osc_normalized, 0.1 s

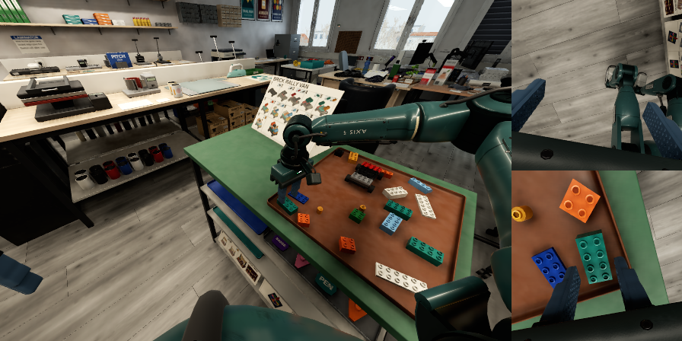R 444 -192 916, -1 0 -100, -37 93 0, 40. L 271 331 1023, 1 0 -100, 1 -100 0, 110. Base. Head -13 38. Camera 113 -19 1296, 77 -17 -62, -22 -98 0

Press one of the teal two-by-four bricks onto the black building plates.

[-0.001, -0.004, -0.052, 0.001, 0.000, 0.013, 0.28, 0.000, 0.000, 0.000, 0.000, 0.000, 0.000, -1.00, 0.000, 0.000, 0.000, 0.000, 0.000]
